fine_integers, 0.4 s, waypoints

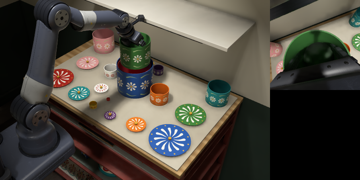R 656 -35 248, 54 -4 -84, -6 -100 0, 104. Base. Camera -357 -823 1038, 60 48 -64, 62 -78 0
65568,-3525,24813,29925,-924,8773,10446,0,0,0

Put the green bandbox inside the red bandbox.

65466,-3041,23407,29977,-623,8591,10693,1,-6,-2
